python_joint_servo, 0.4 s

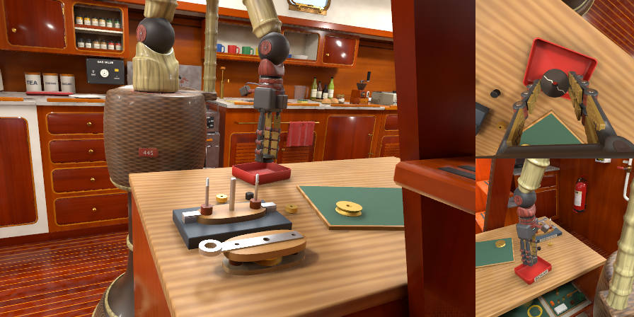R joints -46 15 41 98 -1 26 -6, 371 354 76, 1 -1 -100, -81 59 -1, 52. Torso joints 328. Base. Camera 1246 191 285, -96 10 -25, 9 99 6
arm.servo_j([-0.809, 0.255, 0.717, 1.708, -0.026, 0.455, -0.104])
arm.gripper.move(0.052)
torso.move(0.328)
base.move(0.000, 0.000, 0.000)

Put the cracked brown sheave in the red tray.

arm.servo_j([-0.830, 0.248, 0.723, 1.720, 0.001, 0.442, -0.073])
arm.gripper.move(0.045)
